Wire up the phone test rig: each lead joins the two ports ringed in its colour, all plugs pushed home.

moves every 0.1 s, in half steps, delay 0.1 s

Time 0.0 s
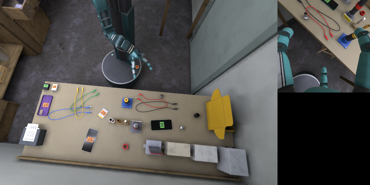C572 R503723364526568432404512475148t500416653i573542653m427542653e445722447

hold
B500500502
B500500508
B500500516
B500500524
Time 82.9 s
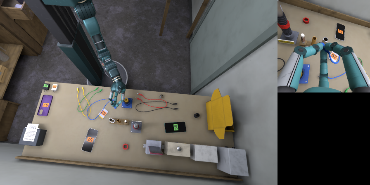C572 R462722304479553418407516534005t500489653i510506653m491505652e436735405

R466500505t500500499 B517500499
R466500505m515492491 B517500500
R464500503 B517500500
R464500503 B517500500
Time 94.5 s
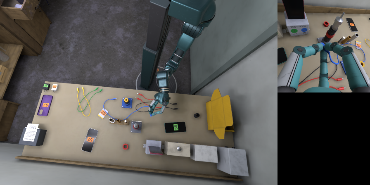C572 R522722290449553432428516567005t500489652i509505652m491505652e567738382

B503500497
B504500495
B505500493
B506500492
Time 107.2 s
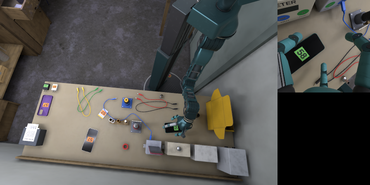C572 R558746268450586487448483583111t500436653i555532652m445532653e591733343

R530518501518510485500
R518528501510504492500
R506528500502502496500
R500518500
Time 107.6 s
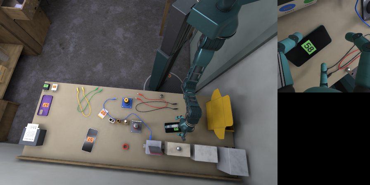C572 R563750268458591498451478584111t500436653i555532652m445532653e591731337

hold
hold
hold
R500514500500498500500
R502526500
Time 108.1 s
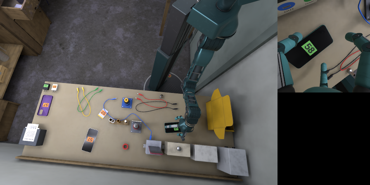C572 R563752268458591498451479585111t500436653i555532652m445532653e591731338

R502532500
R502532498
R502530500
R502522500
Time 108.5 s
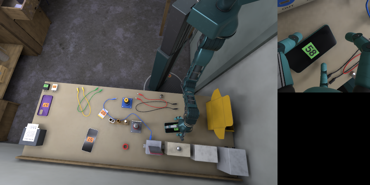C572 R563758268458591498450479584111t500436653i555532652m445532653e592733341

hold
R500502500
hold
Rt500499499
R500502500t500504500i497499500m502499500
Rt500509500i493496500m507496500
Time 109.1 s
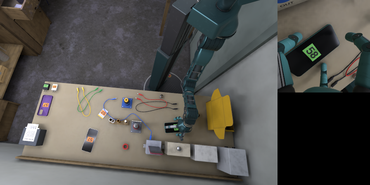C572 R564761268458591498450479584111t500436652i555532652m445532653e592733342

Rt500512500i489494500m510494500
Ri489494500m510494500
Rt500505500i490494500m510494500
R500500500t500504500i496497500m504498500
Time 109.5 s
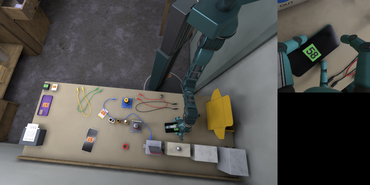C572 R564761268458591498450479584087t500447652i544525652m455526653e592733342

Rt500491500i497498500m504498500
Rt500499500i495497500m505497500
Rt500505500i490494499m510494499
Rt500509499i490494498m510494498
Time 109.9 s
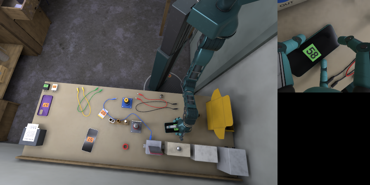C572 R564761268458591498450479584081t500445653i538522652m460523653e592733342

Rt500508499i492495498m509495498
Rt500507499i495497499m509495498
Rt500507499i496498499m510494498
Rt500505500i499499500m508495499
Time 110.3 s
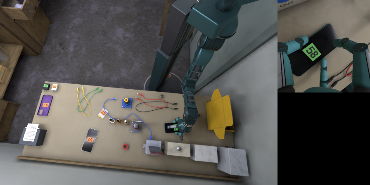C572 R564761268458591498450479584066t500452652i529517651m464521652e592733342

R500504500t500501500i502501501m505497499
Rt500500501i504502501m503498499
Rt500499500i504502501m502499499
Rt500498501i504502501m502499500
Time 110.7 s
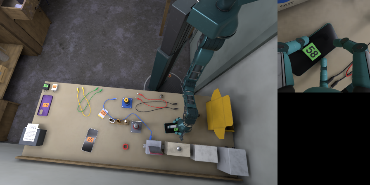C572 R564761268458591497450480584066t500453652i530517651m464521652e592733342

R500506500t500498500m501499500
Rt500497500
Ri502501500m501500500
hold
Rt500497501
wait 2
R488504502
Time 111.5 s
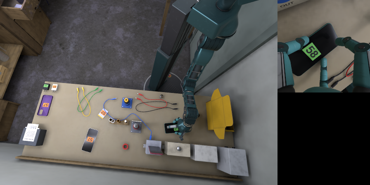C572 R564761268458591497450480584070t500452652i534520652m464521652e592733343

R472504505
R454504510502502500500t500503500i505503500m496502500
R442504514t500505500
R435504516502504502500t500506500
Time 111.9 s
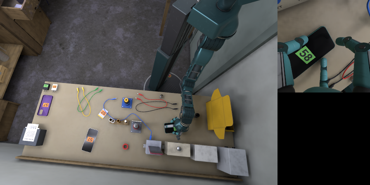C572 R557761269459591497450480584073t500451652i537521652m463521652e590733343

R435504516t500505500
R436504514t500504500
R440504514504502500500
R452504512
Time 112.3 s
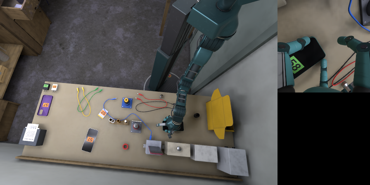C572 R544761272458591498452480585074t500455652i539523652m461523652e585732343

R464504509502502502500
R480504507
hold
Rt500498500
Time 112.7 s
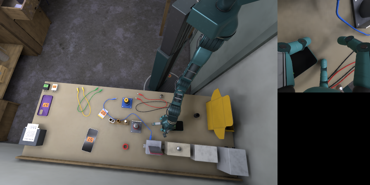C572 R538761273458591499453479586073t500457652i539523652m461523652e582732343

hold
R500498498t500503500i498499500m502499500
R500488500t500509500i493496500m507496500
R504476500t500512500i490494500m510494500
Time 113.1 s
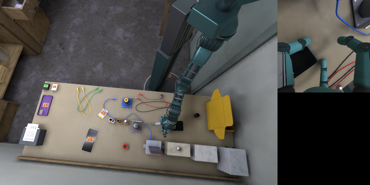C572 R538761273458591499453479586071t500458652i538522652m461522652e582732342

R526474497t500512500i490494500m510494500
R552478496500502500500t500512500i490494500m510494500
R568488496500504500500t500510500i490495500m510494500
R574494493500504500500t500505500i492495500m506497500
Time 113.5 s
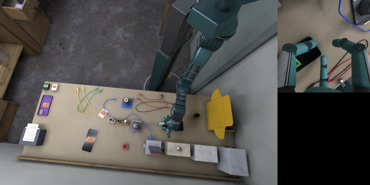C572 R545756273458591499453479586042t500474652i526515652m474515653e584732341

R574498493t500503500i496498500m504497500
R574502495500504500500t500501500i499500500m501499500
R572502496500504500500t500506498i494497497m508496497
R572502494500504500500t500500501i499499500m502499500
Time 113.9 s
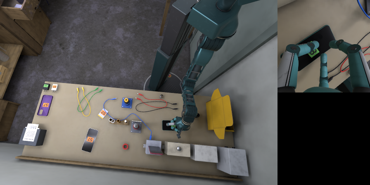C572 R561756272458591500456479587031t500478652i521512652m479512652e591733342

R574502493t500503499i496498499m505497498
R574502493500504500500t500497501i501501502m498501501
R570504496
R564506496500502500500
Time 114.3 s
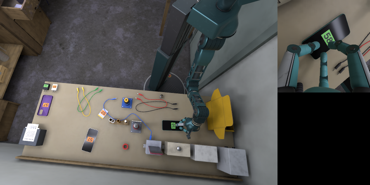C572 R577756270457590502458479588025t500479652i518511652m482510651e597734342

R544512496
R520514497
R506510500
hold
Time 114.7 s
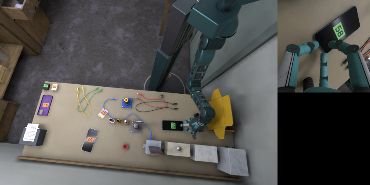C572 R585759270457590502459479589028t500478653i519511653m481511652e601734343

hold
R502512500
R502522502
R498520502
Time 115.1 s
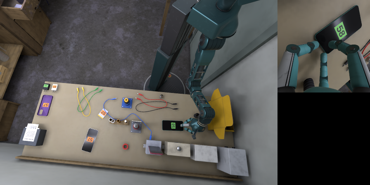C572 R585760270457590502459479589028t500478653i519511653m481511652e601734343

R490512500
R478506503
R466504505
R456502508500498500500
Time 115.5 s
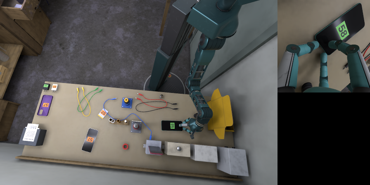C572 R582762270457590502459479589028t500478653i519511653m481511651e600735345

R450502508500496500500m499501502
R448502508500496500500
R450502508500496500500
R452502508
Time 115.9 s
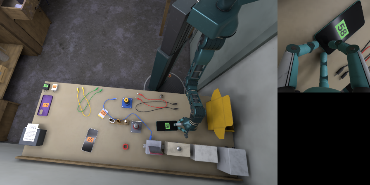C572 R573762272458591501457479588027t500477653i519511653m482510652e597735346

R452502506502496500500m497502502
R460502505
R472504505500498500500
R484504503t500501500m496502502
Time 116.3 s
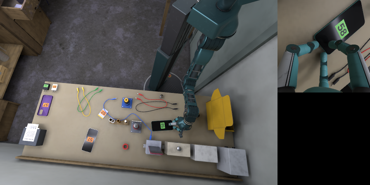C572 R564762273458591501455479587027t500477653i519511653m482510652e593735346

hold
Rm495503502
hold
R498502500
R500492500m495503502
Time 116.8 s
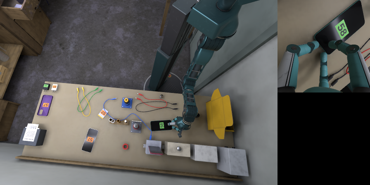C572 R563762273458591500454479586027t500478653i519511653m482510652e593735346

R504480500m496502501
R506462498m501499499
R504452500t500501500i499500500m504498499
R500456500
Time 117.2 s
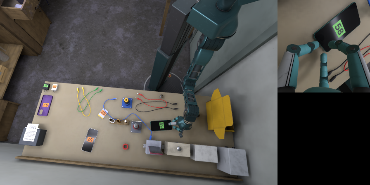C572 R564757273458591500455479587029t500478653i519511653m479512653e593734344

R496464500
R480458505496498494500
R460444507490496486500
R444432512485494478500
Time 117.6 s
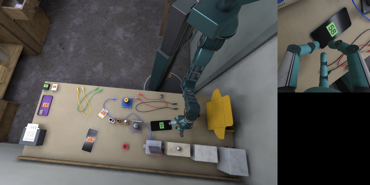C572 R561747273461592497453482586026t500479653i519511653m482511653e591732341

R436430512481492473500
R436434512479490471500
R440440512479490473500
R444444512479492473500
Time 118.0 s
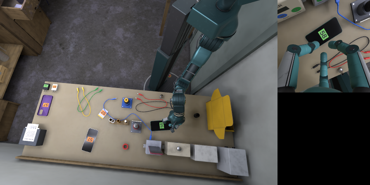C572 R548733275480596482446505584026t500479653i519511653m482511653e577728338

R446448512479492471500
R448448512479490471500
R448448510479490471500
R448450510479490471500
